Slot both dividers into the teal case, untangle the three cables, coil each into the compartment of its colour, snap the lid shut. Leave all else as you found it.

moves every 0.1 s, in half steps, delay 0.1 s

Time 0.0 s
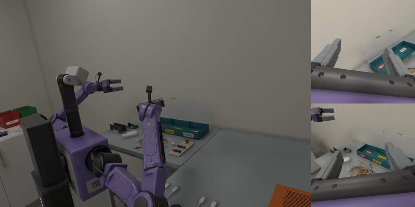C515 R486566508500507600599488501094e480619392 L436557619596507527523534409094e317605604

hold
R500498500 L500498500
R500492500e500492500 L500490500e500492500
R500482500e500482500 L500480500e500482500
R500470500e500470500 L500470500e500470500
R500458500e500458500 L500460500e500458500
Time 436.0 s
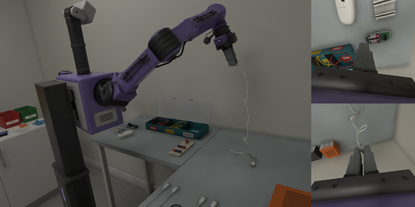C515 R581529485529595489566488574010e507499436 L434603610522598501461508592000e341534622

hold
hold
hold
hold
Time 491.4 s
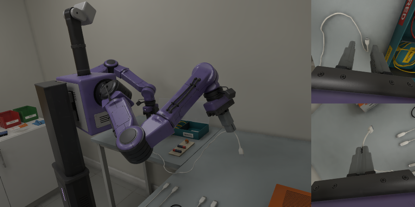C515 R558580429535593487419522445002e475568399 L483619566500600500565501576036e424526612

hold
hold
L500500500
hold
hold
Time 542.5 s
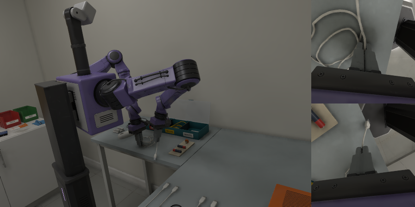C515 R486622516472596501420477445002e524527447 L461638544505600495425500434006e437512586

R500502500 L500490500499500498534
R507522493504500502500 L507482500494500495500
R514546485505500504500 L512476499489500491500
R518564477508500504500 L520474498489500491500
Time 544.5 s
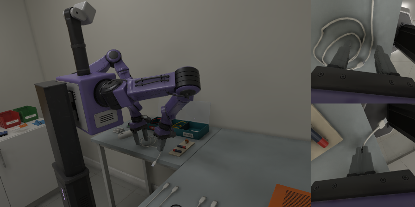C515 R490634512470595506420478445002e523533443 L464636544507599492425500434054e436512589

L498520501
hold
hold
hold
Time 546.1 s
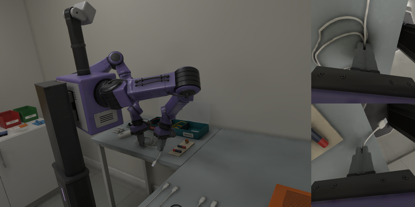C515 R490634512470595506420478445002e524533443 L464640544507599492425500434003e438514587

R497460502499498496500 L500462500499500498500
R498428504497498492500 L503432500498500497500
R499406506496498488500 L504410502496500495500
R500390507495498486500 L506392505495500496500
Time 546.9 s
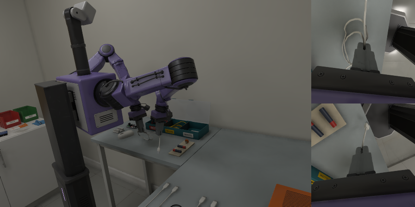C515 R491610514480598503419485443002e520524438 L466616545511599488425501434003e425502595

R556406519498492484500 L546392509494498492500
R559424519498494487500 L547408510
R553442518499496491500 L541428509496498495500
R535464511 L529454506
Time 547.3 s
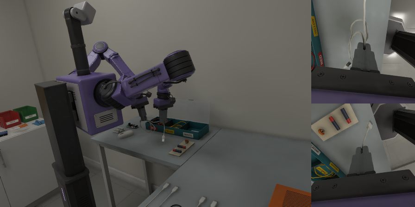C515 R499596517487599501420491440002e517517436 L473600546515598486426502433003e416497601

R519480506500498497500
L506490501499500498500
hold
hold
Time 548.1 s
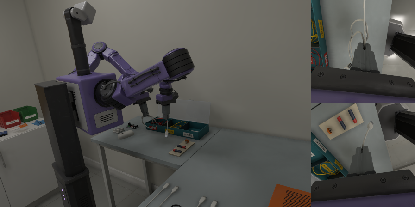C515 R502593518489599501421492439002e516516437 L475596547516597485426502433003e414497602

R535494507505498496500 L536492509502502499500
R563490511509498496500 L562486514505502496500
R584486513514496495500 L586482519506504495500e532510479
R601486516515496494500 L604482521508504494500
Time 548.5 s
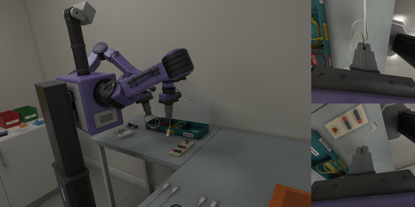C515 R508592519490599504421495438002e516516436 L481595548517598486426503433003e415498602

R611488516517496493500 L613484519508504494500
R617492511516496491500 L618488513507504493500
R624496507516498491500 L621492506507504493500
R627498502515498489500 L623496499507504493500
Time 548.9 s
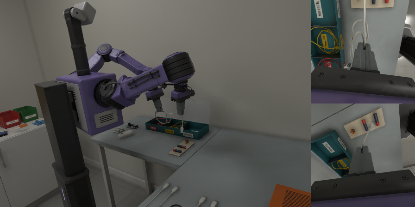C515 R525590521493599513423503437002e516518433 L498592551519598490424508435003e423501597

R631500496513498491500 L626498493508504494500
R631500496513498491500 L625500491508504494500
R627500502513498491500 L622500495508504494500
R617500514513498491500 L613500509508504494500
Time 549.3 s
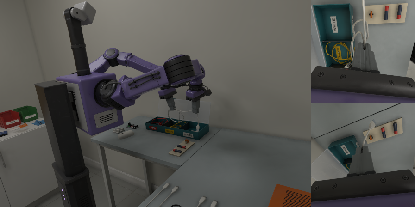C515 R545590521498598520424511436002e517521433 L518592550521597493423512437003e433509589

R607500531513498488500 L603502526507504493500
R594504551513500491500 L591508547507502493500
R580510566513500491500 L579518561506502491500
R562514569510500493500 L561522564506502491500
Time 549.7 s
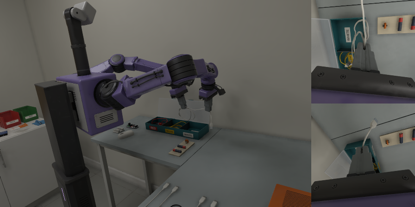C515 R562590525502596526425519437002e519521438 L534593554524597496422516439003e442519581

R545514561508500494500 L545524559505502494500
R526510543506500495500 L528516542
hold
hold
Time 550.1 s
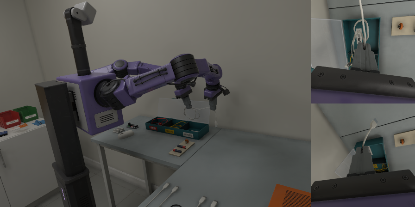C515 R569592534505595530426523437002e522521447 L541596562527596498422520440003e445527578

R500498503 L501500502502500499500
hold
hold
hold
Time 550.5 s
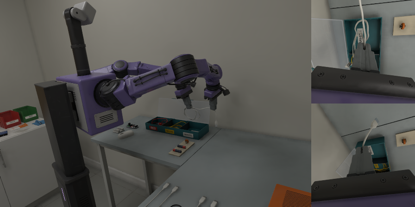C515 R569592534505595531426524438002e522522448 L541596563527596498422521441003e445528578

hold
hold
R498498501
R498498501
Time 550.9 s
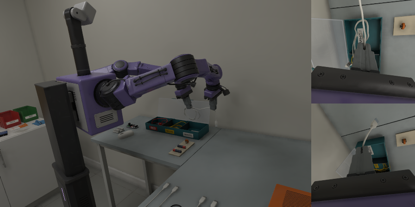C515 R569592534505595531426524438002e523522448 L541596563527596499422521441003e445528578

hold
hold
R503510500 L503512500
R506524501499500498500 L507526503499500498500
R510542500 L510548500497500500500
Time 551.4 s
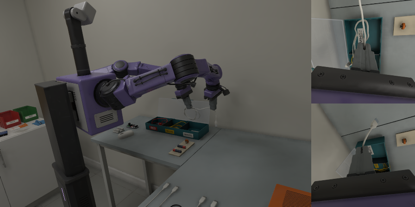C515 R569593534505595531426524438002e523522448 L541597563527596498422521441003e445528578

R509556499498502497500 L510564500496502498500
R506564498 L508574497494502499500
R501566494 L501576494493502497500
R495556494500500497500 L497566492493502497500
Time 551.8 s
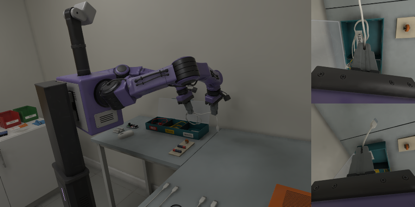C515 R571601534507595530426525438002e524524450 L543607563527596496422520441003e446534577

R493544493 L494552492493500497500e497520507
R494528495 L494534495
hold
hold
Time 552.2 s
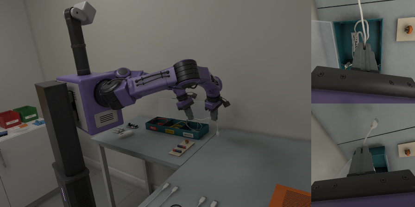C515 R570608533508595530426526438002e524527450 L542615562529596493422519440003e447539578

hold
hold
hold
hold
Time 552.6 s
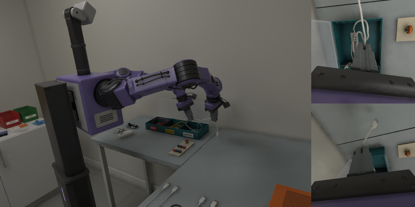C515 R570608533508595530426526438002e524527450 L542615562529596493422519440003e447539578

R496504498 L495506494497500500500
R492512496499500498500 L490516490494502502500
R487522492 L484530485490502503500
R483530490 L481540484487502502500
R483536490499500498500 L478552484484502502500
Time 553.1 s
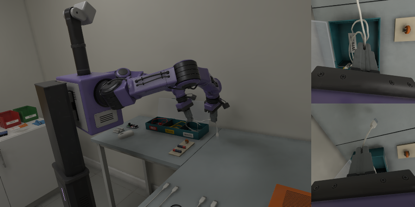C515 R569610533508595530426526438002e524527449 L541617560528596490422517440003e446540579

R483542493498500497500 L479558488482500503500
R483542497 L483562490482498506500
R484540502 L489560495485496506500
R486530505 L494552499487494507500
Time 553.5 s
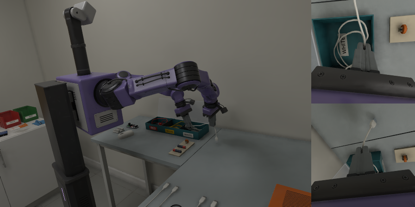C515 R566616532509595529426526438002e524529449 L538626558526595482421510439003e445545581

R490522507 L497542500
R494514505 L500526500
L500514500498498501500
hold
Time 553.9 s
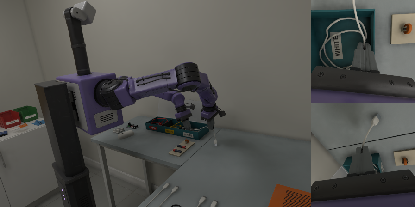C515 R565620532510595528426526437002e525530450 L537633558524594477423504437003e446552579

R498500501
hold
hold
L504502505500498497500
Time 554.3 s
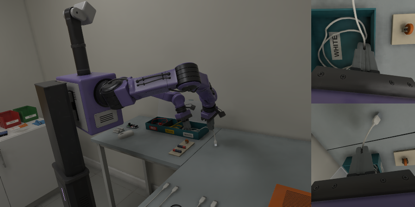C515 R564621533510595529426526438002e525530450 L537634558524594477423504436003e446553578

L506504508501498494511
L506506508
hold
hold
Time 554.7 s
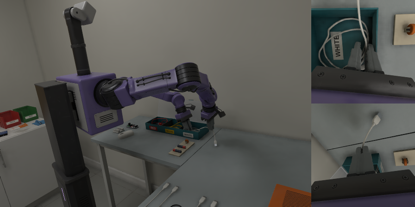C515 R564620533510595529426526438002e525530450 L538634559526594477424505436014e445553579

L500496500
L497478502500500503500
L495458506498502504500
L493440507
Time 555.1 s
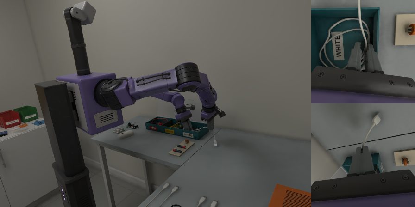C515 R564620533510595529426526438002e525530450 L538634559526594478424506436014e445553579

L488430511500500503500
L475428516501494502500
L458428521502488499500e470406571
L431430528503478498500
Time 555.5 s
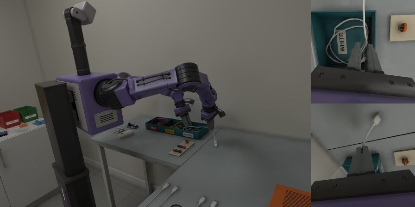C515 R564621533510595529426526438002e525530450 L536624561524594477424504436014e444545585

L406432534505470496500
L387434538505464496500
L378436539505462494500
L375436539505462494500e411368540
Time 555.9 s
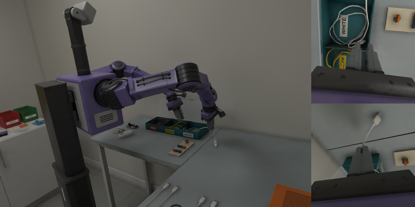C515 R564621533509595529426526437002e525530450 L525613566529594484433508426014e436526598

L375436539505462496500e408372523
L376438540505460496500
L376438540505460496500
L379446538505460496500
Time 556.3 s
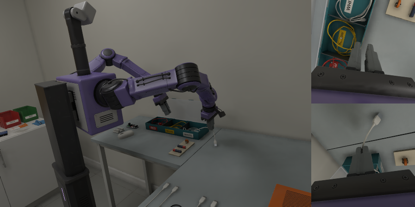C515 R564620533510595529426526437002e525530450 L506603572535593493450512414014e422506603

L384454535503460498500
L395466529499458498500
L404476525496454501500e428442478
L409482521491452501500e435452478
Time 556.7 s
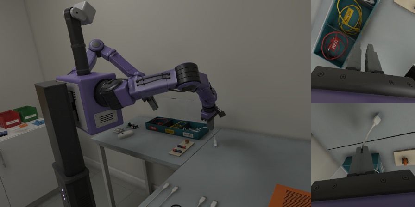C515 R564620533510595529426526437002e525530450 L488595578538593502470515406014e407492602

L411488520491450501500e438458479
L411490520491450501500e438464483
L410492519491450501500e438468483
L411490517491450501500e437472484
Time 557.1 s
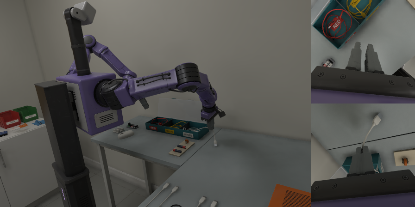C515 R564620533510595529426526438002e525530450 L474593581537593508495510401014e397485599

L411492517490450503500e433476487
L416492517488452511500
L423494514487456519500
L445496510490470520500
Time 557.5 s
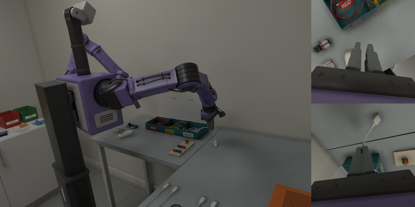C515 R564620533510595529426526438002e525530450 L461591584533594512521505402014e386481597

hold
L488498501497492507500
L497498500
hold
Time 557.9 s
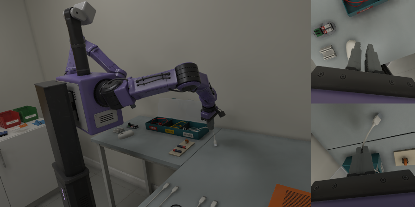C515 R564620533510595528426526438002e525530450 L454591585524597511533503406014e382481599

hold
R496492505497492492500
R491486511492480486500
R484476519487462475500
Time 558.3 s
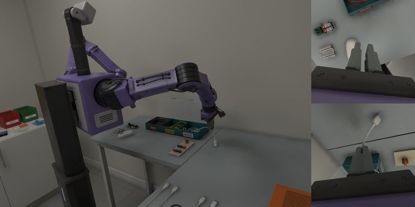C515 R564620533510595528427526437002e525530450 L454591585523597511534503406014e382481599

R479470525481448467500
R475466533479434464500
R473466537477424465500
R471468541478416469500
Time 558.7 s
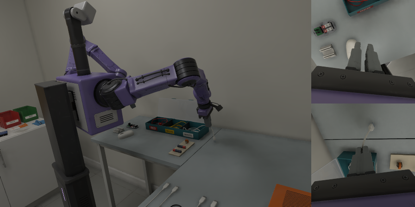C515 R562616536518595524449530420002e524525454 L454591585523597511534503406014e382481599

R473470544478410474500
R471472546478406476500
R472474547479404478500
R475478548476398478500
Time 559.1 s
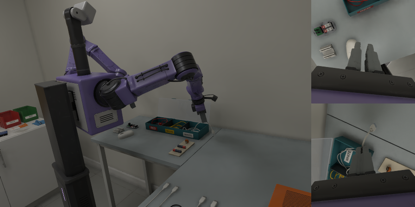C515 R557612543523595522495523403002e524520459 L454591585523597511534503406014e382481599

R478482548475390476500
R484486549474384474500
R486488549476380473500
R491492549474376472500
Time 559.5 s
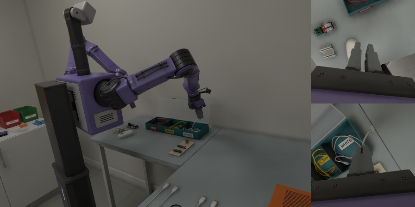C515 R554608550522595522551508414002e523518466 L454591585523597511534503406014e382481599

R492498547473372470500
R497504547472368468500
R498508546472366468500
R500514544472366468500
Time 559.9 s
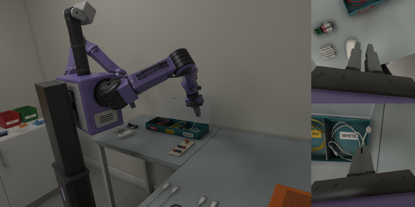C515 R553608558521595523593487465002e523518472 L454591585523597511534503406014e382481599

R501518542472368468500
R501526539472370468500
R501532536473372470500
R502538533476380470500
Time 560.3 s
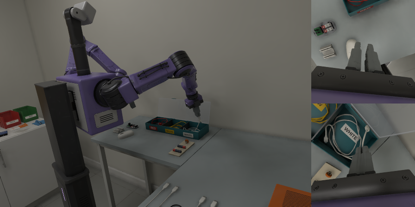C515 R553610564521595523589472536002e522521479 L454591585523597511534503406014e382481599

R501540529478390474500
R502536520481410477500
R502530516485430483500
R501520509492456489500
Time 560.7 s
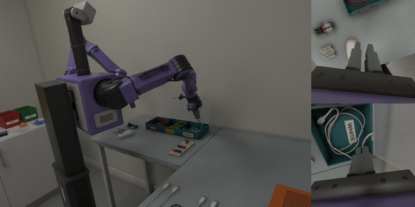C515 R553616569520595524548469582002e522525484 L454591585523597511534503406014e382481599

R501512504
hold
R500502500499496498500
R500500500
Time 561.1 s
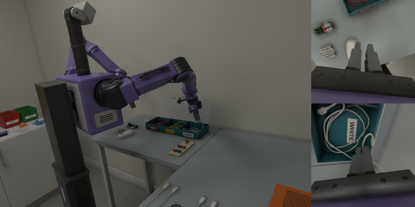C515 R553619570520595524530471591002e522527485 L454591585523597511534503406014e382481599

hold
hold
hold
R496498498
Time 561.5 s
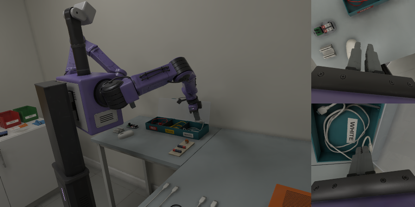C515 R553619570520595524529471591002e522527486 L454591585523597511534503406014e382481599

R489496495499496498500
R483494493497494500500e496482498
R477494489496490498500
R474498492496488498500
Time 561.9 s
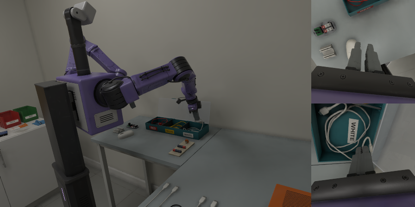C515 R552618570521595524527471592002e522526485 L454591585523597511534503406014e382481599

R473502490498488497500
R478506494499490498500
R481508494499492498500
R488508497
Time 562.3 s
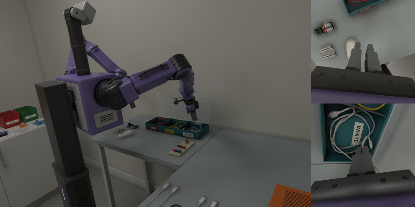C515 R548618568520595523522472594002e522524485 L454591585523597511534503406014e382481599

hold
hold
hold
hold
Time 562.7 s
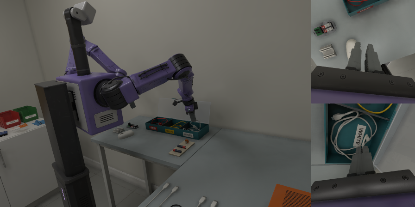C515 R547619568520595523519473594002e522524485 L454591585523597511534503406014e382481599

hold
hold
hold
hold
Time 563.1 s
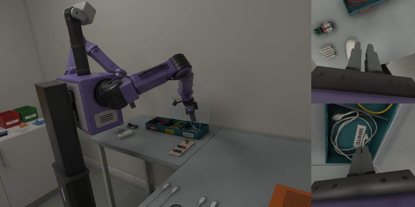C515 R547619568520595523519473594002e522524485 L454591585523597511534503406014e382481599

R494500499500498500500
R488500497500496500500
R479500495499494498500
R473500493499490498500
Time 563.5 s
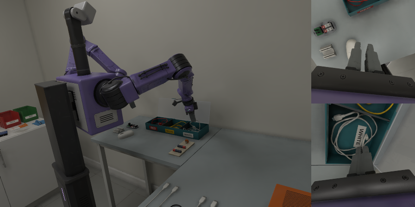C515 R546620568520595524519473594002e522523484 L454591585523597511534503406014e382481599

R471502494497490500500
R472506496497488500500
R476518495497490500500
R480528497499490498500
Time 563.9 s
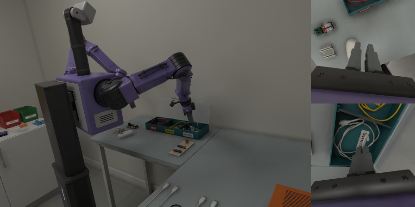C515 R542620567520595524514474595002e521522484 L454591585523597511534503406014e382481599

R493532500
R504530505500500500500
R517526510500504500500
R524522512501506502500
